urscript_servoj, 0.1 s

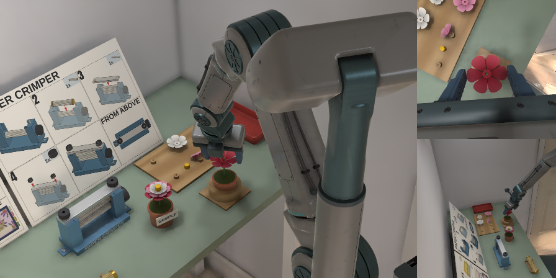R joints 0 27 -9 119 -32 20 -110, 549 -123 120, 26 -29 -92, -75 -66 -1, 65. Torso joints 519. Camera -467 574 1158, 66 -42 -62, -57 -82 -4
servoj([0.0007, 0.4695, -0.1614, 2.0712, -0.5587, 0.3428, -1.9238])
rq_move(104)
set_torso([0.519])

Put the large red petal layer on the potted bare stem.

servoj([0.0050, 0.4793, -0.1606, 2.0744, -0.5581, 0.3249, -1.9210])
rq_move(113)
